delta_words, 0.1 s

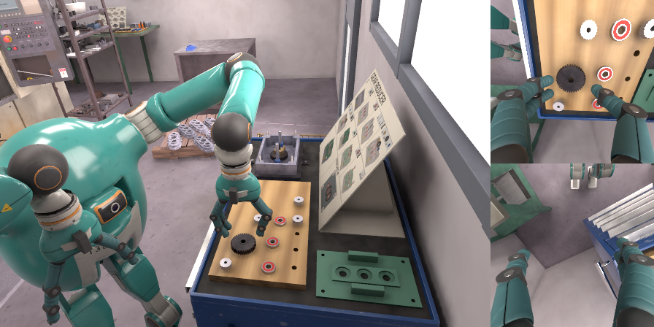R -303 461 388, 0 100 0, 59 0 80, 126, tips 0 -75 146, 12 74 147, -12 74 147. L -47 501 545, 0 100 0, 98 0 -20, 57, tips 0 38 146, 12 -36 147, -12 -36 147. Base. Camera 1534, -4 52 85, 100 8 0

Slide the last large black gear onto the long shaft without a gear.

R right 0i500500500m500500500 L down 10 open 1t500500500i500500500m500500500
